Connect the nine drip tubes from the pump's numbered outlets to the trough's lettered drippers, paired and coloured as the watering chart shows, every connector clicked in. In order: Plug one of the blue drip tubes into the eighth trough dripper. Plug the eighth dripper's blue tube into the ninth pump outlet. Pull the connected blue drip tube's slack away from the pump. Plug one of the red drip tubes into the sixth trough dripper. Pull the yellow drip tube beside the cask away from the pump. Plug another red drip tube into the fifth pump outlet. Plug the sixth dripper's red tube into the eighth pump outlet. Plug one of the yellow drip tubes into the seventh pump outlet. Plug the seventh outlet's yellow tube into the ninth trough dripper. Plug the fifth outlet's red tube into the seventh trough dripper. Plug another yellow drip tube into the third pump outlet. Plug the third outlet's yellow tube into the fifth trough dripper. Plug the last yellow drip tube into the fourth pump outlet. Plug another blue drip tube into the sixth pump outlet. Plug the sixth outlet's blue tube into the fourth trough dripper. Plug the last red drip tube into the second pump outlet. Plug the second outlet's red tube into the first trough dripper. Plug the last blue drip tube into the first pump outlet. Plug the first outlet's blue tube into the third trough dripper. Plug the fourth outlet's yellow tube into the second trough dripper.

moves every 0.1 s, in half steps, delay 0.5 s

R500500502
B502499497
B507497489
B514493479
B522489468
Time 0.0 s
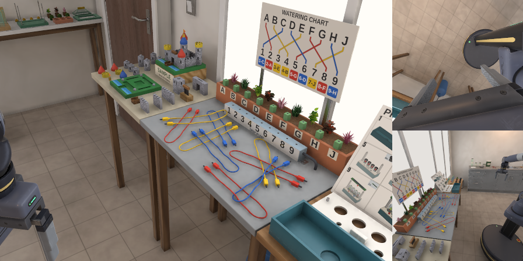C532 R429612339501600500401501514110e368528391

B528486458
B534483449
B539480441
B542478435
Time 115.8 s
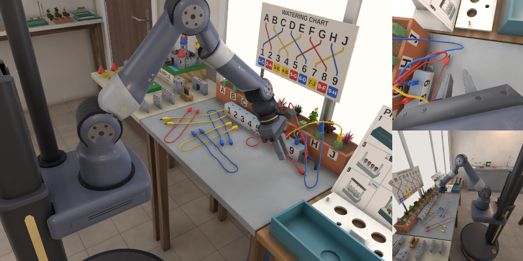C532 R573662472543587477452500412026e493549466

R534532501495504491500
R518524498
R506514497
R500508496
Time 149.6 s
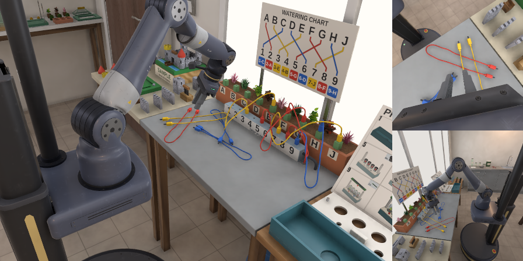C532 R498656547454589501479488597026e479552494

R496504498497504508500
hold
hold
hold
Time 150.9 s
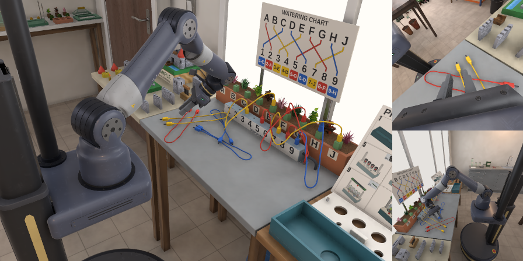C532 R484665549428570496494500600026e485567504

R498512498
R500504498
hold
R500502498500500500474
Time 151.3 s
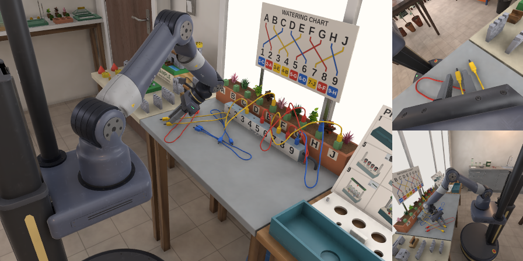C532 R475674549429569492488500599026e483570509

hold
hold
hold
hold
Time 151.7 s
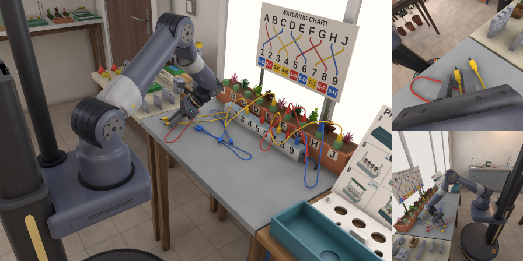C532 R474677549428569492488499599026e483572510

hold
hold
hold
R498490496501498494500
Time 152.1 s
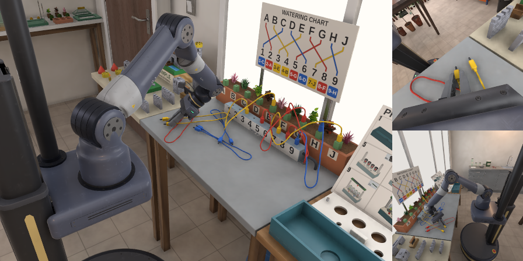C532 R474677549428569492488499599012e484573510

R500474496501498490500
R506452499504498480500
R516436498507498469500
R535430495508496463500
R555434493508496463500
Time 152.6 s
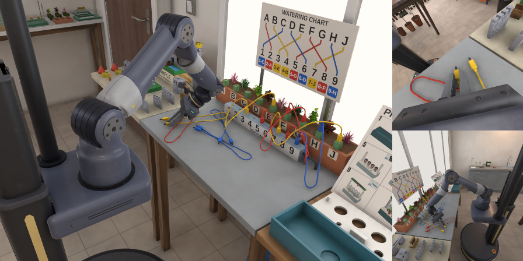C532 R474677549428569492488499599012e484573510

R571448493508496463500
R581462492508496463500
R587474493508496465500
R589480493508496465500
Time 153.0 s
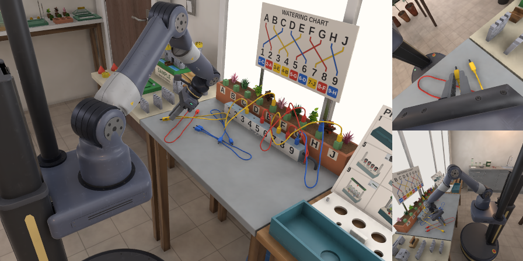C532 R476669549440579493487498599012e477561505

R587486491508496463500
R589488491508496463500
R589492493508496463500
R591494493508496463500
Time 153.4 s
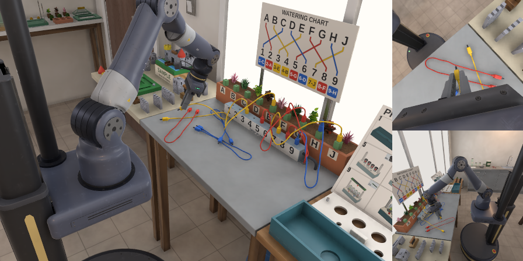C532 R491657548464593497483496598012e472550496

R589498491508498463500
R591500491508496461500
R589502491508496463500
R589506491510496463500
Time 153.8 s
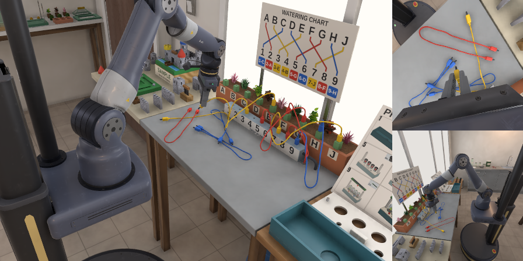C532 R510654546490600502479496598012e472547491

R583508492510498463500
R575510491508498461500
R561512494508496463500
R549512495508496463500
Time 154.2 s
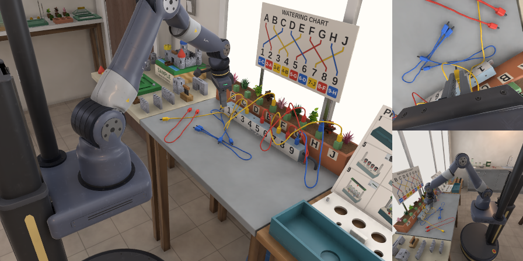C532 R530653545518598508475497597012e474546489

R535512493507498467500
R524510496507498473500
R514506497504498484500
R508504499
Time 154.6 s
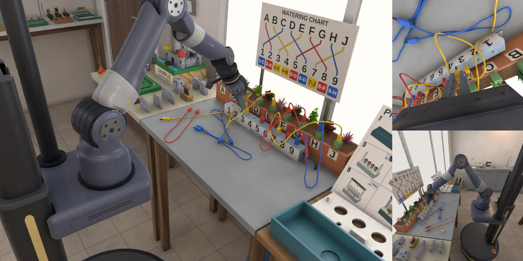C532 R549655544544588515472498596012e478548489

hold
hold
hold
R500502496
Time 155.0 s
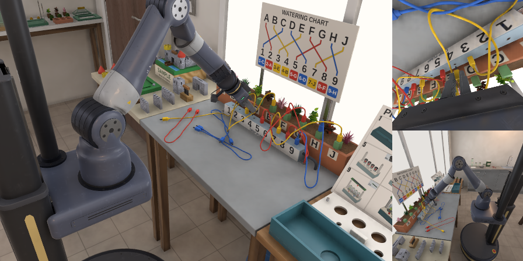C532 R557657543562576520470500595012e480551491

R500508496
R500512496
R500512498
R498514498
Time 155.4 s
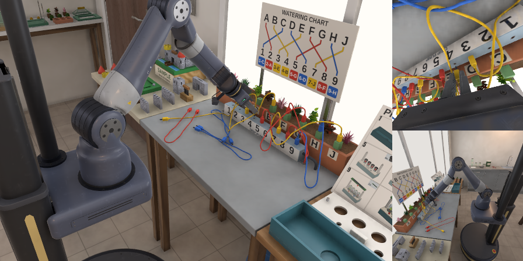C532 R558658543565573521469500595012e481552491

R498518498
R500524498500500500500
R500526498
R500524498
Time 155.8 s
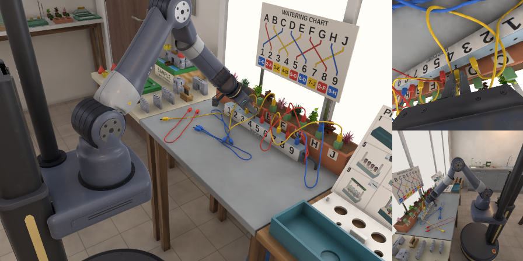C532 R559660543565573521469500595012e482553492

hold
hold
R498510498
R498502498500500502514
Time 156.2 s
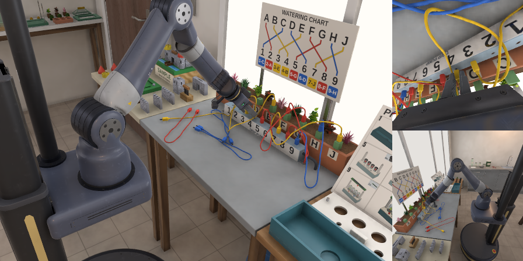C532 R559662543566572521469500595012e483554493

hold
hold
hold
hold
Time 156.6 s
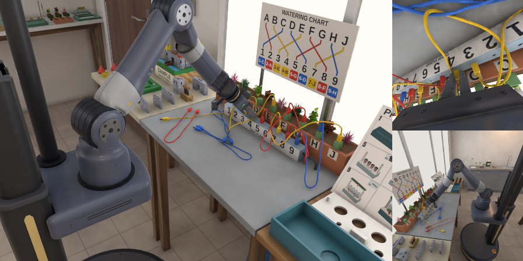C532 R559663543566572521469500595012e483555493

hold
R494492495
R489486493
R481478492
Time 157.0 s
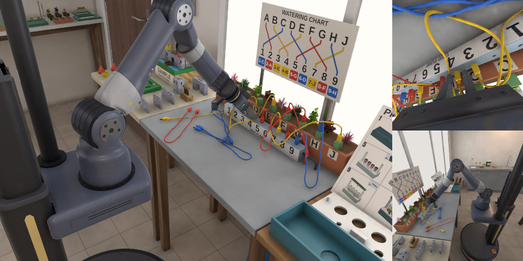C532 R558663543566572521469500595026e483555493

R473472489500500502500
R467464487495500506500
R465462486489498511500
R469468487482498518500
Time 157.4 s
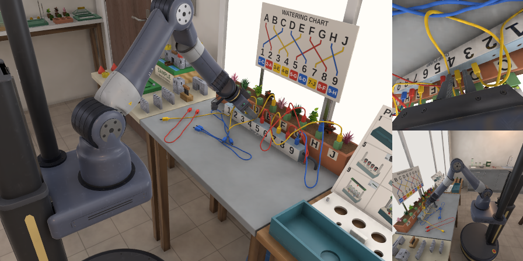C532 R558662543566572521469500595026e482554493

R475476489479496526500
R475480491479494528500
R471478487477494534500
R464474482472490541500
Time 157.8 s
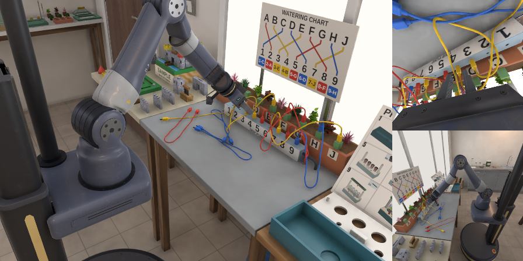C532 R552656540564575520469501595026e478549490

R458480480469484547500
R452492475467480549500
R459510470467478549500
R469526469469474547500
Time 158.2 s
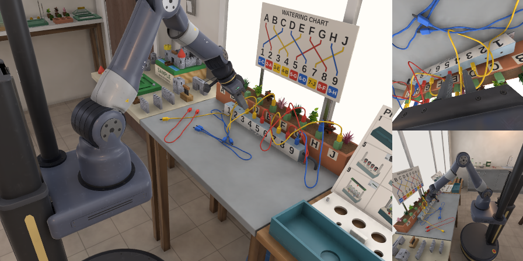C532 R546651538548587509465510593026e474545487

R477538472471472545500
R482540476472468543500
R488536481472466541500
R491532485470464539500
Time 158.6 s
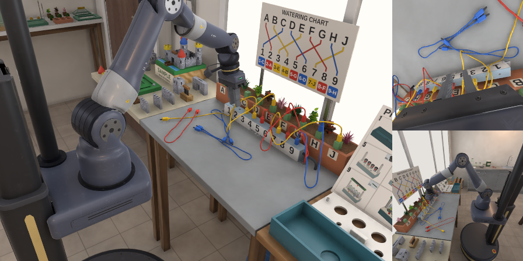C532 R537648534516598490449516584026e476546487

R495526489472466535500
R497520494475470530500
R497512494480476522500
R498508496486482515500
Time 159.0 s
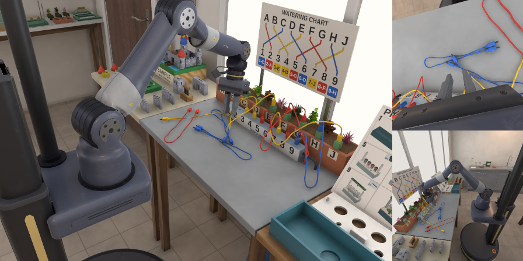C532 R532655529488594469426512567026e485557494

R500504498493490507500
R498500498
hold
R500498498500500500500
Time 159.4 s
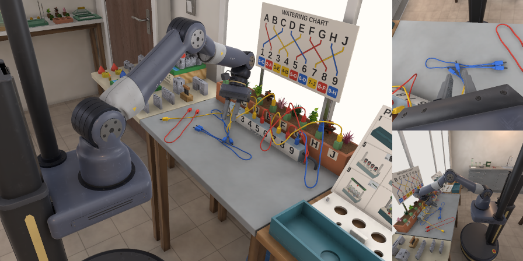C532 R531661527476581447411503545026e492574503

R500500498
hold
hold
R495504489500502500496
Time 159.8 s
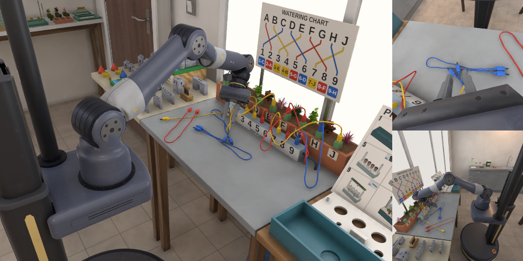C532 R531662527475577441408500539026e493580506

R490510479502504500500
R485518466502506498500
R482528458504508498500
R482538460504508498500
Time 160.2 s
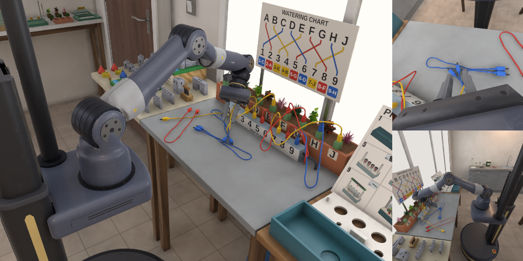C532 R531662527475577441408500539026e493580506

R485542468504508498500
R490538483502506498500
R495532491
R498520496
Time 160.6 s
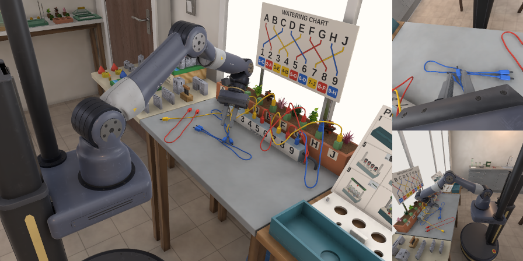C532 R529665522474578443409500542022e493577504

R500510498
R506504505
R511500511
R509498509
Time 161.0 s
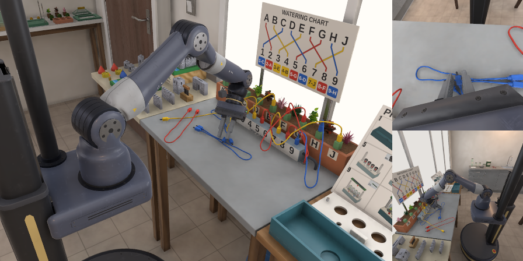C532 R526674516472579446412500547022e494576502

hold
hold
R498500498500500500478
hold
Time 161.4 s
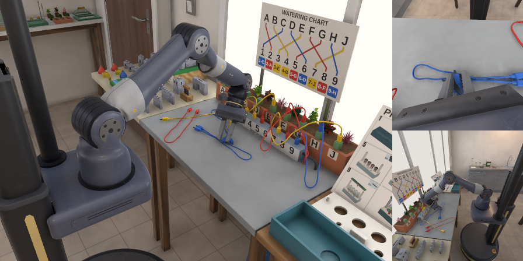C532 R527677517472579446412500547022e495578503

hold
hold
hold
hold
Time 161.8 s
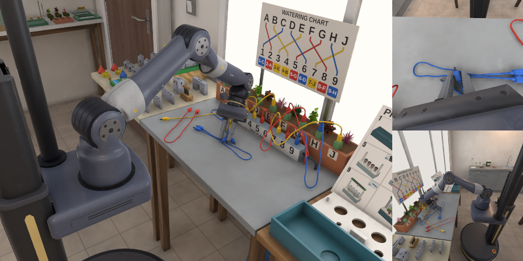C532 R528676518472579446412500547022e496579503

R498490496
R499480494498502496500
R499468492492508475500
R501456492487514452500
R503448492486516442500
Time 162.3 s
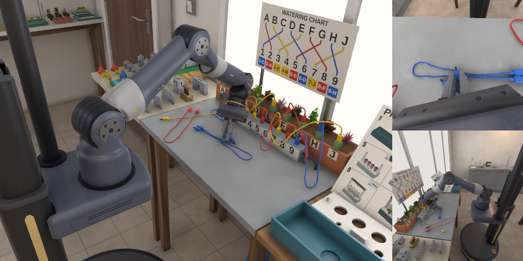C532 R528677518472579446412500547012e496580503

R509444493488514440500
R519446494494512439500
R530450497498512438500
R540458500502512438500
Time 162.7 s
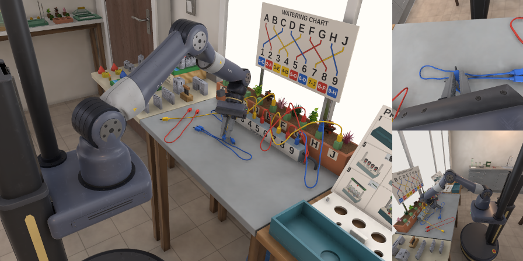C532 R528673517476580444413508549012e494575503

R548468503506508438500
R554478505512504439500
R556484508518502440500
R557490510526500442500
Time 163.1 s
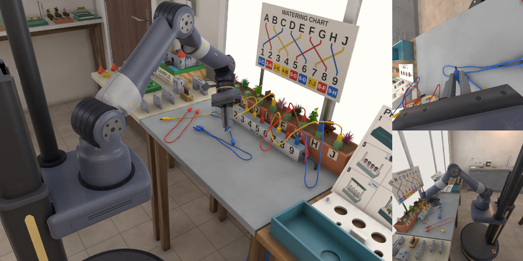C532 R530661516506579439432548556012e483563502

R557494510531496447500
R557498510537492449500
R555500512543488456500
R553504511550484465500
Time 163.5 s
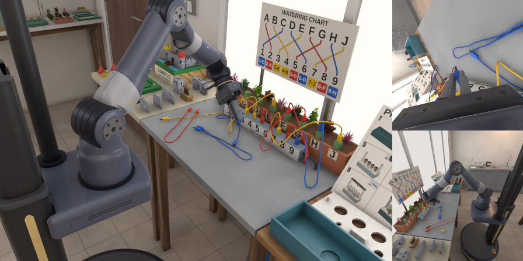C532 R542654517542571443469570564012e479558501

R547508511553482473500
R539510510558480486500
R529510509559480498500
R520510506551484509500
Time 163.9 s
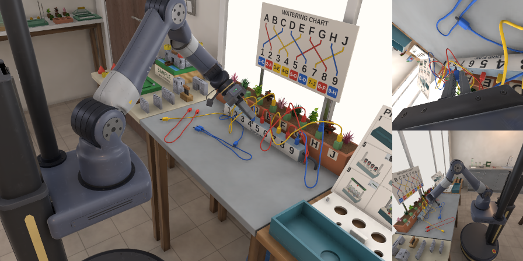C532 R555653520570561462493559580012e478556499

R512508503537488514500
R508504501521492510500
R506502499
hold
